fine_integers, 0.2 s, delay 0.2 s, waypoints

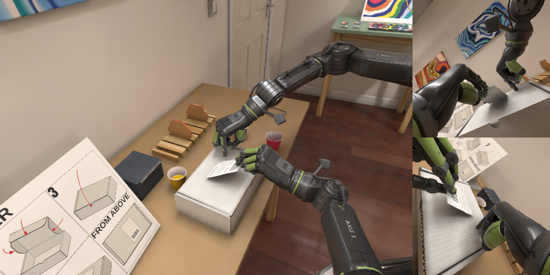R 626 -47 87, 20 13 -97, 79 56 23, 0, tips 21 44 80, 17 46 124, 6 44 74, -10 40 67, -22 39 60. L 557 42 141, 86 -22 -46, -45 10 -89, 0, tips 16 -38 123, 24 -47 125, 6 -49 124, -10 -43 56, -22 -42 51. Base. Camera 473 565 614, 26 -76 -60, -96 -29 -5
62595,-4730,8674,13837,26725,3126,0,2097,4393,8025,1747,4612,12396,615,4375,7429,-1013,3993,6656,-2224,3878,5980,55726,4244,14097,-13966,17671,-10818,0,1582,-3783,12337,2422,-4722,12450,571,-4903,12398,-1013,-4337,5556,-2188,-4190,5082,0,0,0

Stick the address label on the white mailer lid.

62562,-4731,8563,13844,26736,3106,0,2146,4459,8039,1647,4912,12496,617,4375,7420,-1011,3967,6668,-2189,3862,6057,57187,3881,17356,-13977,17668,-10820,0,1665,-5515,11690,2013,-3721,11978,517,-4239,12028,-1025,-4373,5528,-2113,-4101,5184,-13,1,0
